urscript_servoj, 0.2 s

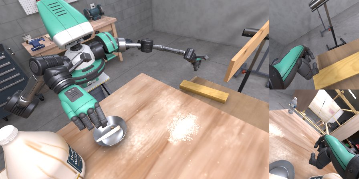R joints 104 34 -57 76 -122 85 -151, 661 -185 536, 21 1 -98, 97 8 21, 10, tips 18 29 107, 17 65 108, 6 44 74, -10 40 66, -21 39 59. L joints 62 63 -48 62 29 -87 97, 521 669 201, 10 12 -99, 19 -98 -10, 6, tips 18 -32 106, 18 -62 108, 6 -43 74, -10 -40 66, -21 -39 59. Torso joints 230. Camera 943 -227 872, -62 42 -66, 65 74 -15
servoj([1.8231, 0.5967, -0.9939, 1.3234, -2.1228, 1.4830, -2.6344]) # right
rq_move(228) # right
set_thumb([0.018, 0.029, 0.107]) # right
set_index([0.017, 0.065, 0.108]) # right
set_middle([0.006, 0.044, 0.074]) # right
set_ring([-0.010, 0.040, 0.066]) # right
set_little([-0.021, 0.039, 0.059]) # right
servoj([1.0765, 1.1023, -0.8447, 1.0765, 0.5136, -1.5127, 1.6914]) # left
rq_move(240) # left
set_thumb([0.018, -0.032, 0.106]) # left
set_index([0.018, -0.062, 0.108]) # left
set_middle([0.006, -0.043, 0.074]) # left
set_ring([-0.010, -0.040, 0.066]) # left
set_little([-0.021, -0.039, 0.059]) # left
set_torso([0.230])

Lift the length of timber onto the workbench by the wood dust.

servoj([1.9126, 0.5721, -0.9786, 1.2876, -2.1097, 1.5325, -2.6534]) # right
rq_move(227) # right
set_index([0.017, 0.064, 0.108]) # right
servoj([1.0722, 1.1291, -0.7961, 1.1255, 0.5175, -1.5422, 1.6804]) # left
rq_move(238) # left
set_middle([0.006, -0.044, 0.073]) # left
set_little([-0.021, -0.039, 0.060]) # left
set_torso([0.204])
